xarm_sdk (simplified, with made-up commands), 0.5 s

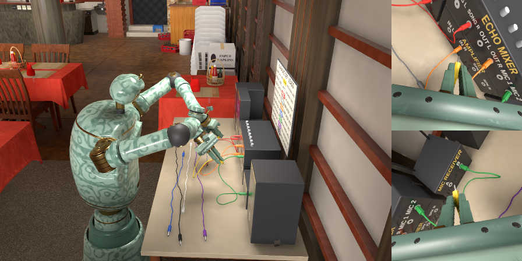R 557 -6 189, 65 -21 -73, -63 -68 -37, 11. L 565 260 188, 61 24 -76, 64 -71 28, 10. Base. Camera 508 -1412 1013, -4 90 -43, 100 4 0
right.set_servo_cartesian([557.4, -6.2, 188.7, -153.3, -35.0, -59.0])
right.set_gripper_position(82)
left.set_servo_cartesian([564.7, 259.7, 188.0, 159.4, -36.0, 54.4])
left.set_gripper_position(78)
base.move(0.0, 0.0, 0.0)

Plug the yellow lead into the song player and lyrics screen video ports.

right.set_gripper_position(3)
left.set_servo_cartesian([565.0, 259.7, 187.9, 159.4, -36.0, 54.4])
left.set_gripper_position(2)
base.move(0.0, 24.8, 0.0)
